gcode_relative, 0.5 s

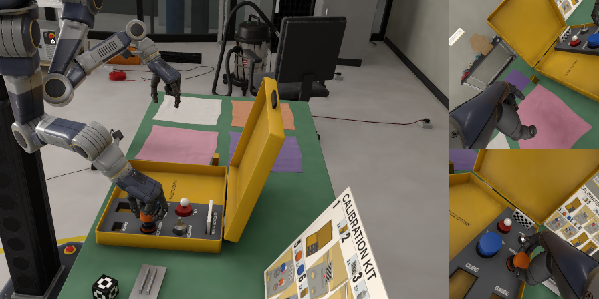R 395 -289 77, 0 0 -100, 100 5 0, 27, tips 15 24 124, 25 67 125, 6 67 125, -10 42 56, -22 42 51. L 348 159 182, 1 0 -100, -95 30 -1, 41, tips 15 -8 125, 15 -85 126, 6 -44 75, -10 -40 66, -22 -39 59. Base. Camera 630 -1131 771, -5 86 -50, 99 9 6

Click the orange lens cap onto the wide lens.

T1 G91 G1 X1.0 Y-0.2 Z-2.9 A0.0 B0.0 C0.0 S12.6
T1 M100 (thumb) 1.2 -0.3 -0.1
T1 M100 (index) -0.9 -0.2 0.0
T2 G91 G1 X0.0 Y0.0 Z0.0 A0.0 B0.0 C0.0 S41.3
